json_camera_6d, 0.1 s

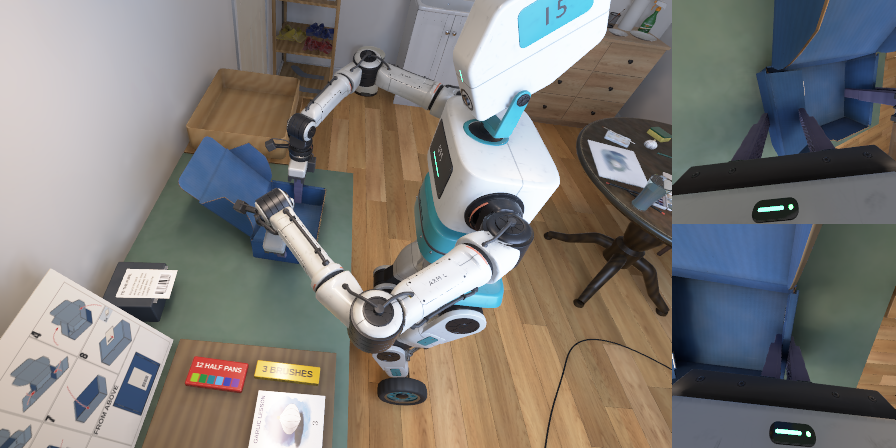R -120 -86 1139, -11 66 74, 11 -74 67, 9. L -140 49 962, -6 32 94, 15 -93 33, 55. Base. Camera 826, 11 -66 -74
{"right": {"position": [-0.120, -0.086, 1.139], "rotation": [-0.988, -0.152, -0.012, 0.105, -0.736, 0.669], "gripper": 0.009}, "left": {"position": [-0.140, 0.049, 0.962], "rotation": [-0.987, -0.158, -0.008, 0.147, -0.933, 0.327], "gripper": 0.055}, "base": [0.000, 0.000, 0.000]}

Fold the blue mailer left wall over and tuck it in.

{"right": {"position": [-0.120, -0.086, 1.139], "rotation": [-0.987, -0.160, -0.007, 0.114, -0.734, 0.669], "gripper": 0.000}, "left": {"position": [-0.142, 0.059, 0.973], "rotation": [-0.987, -0.158, -0.009, 0.135, -0.867, 0.480], "gripper": 0.055}, "base": [0.000, 0.000, 0.000]}
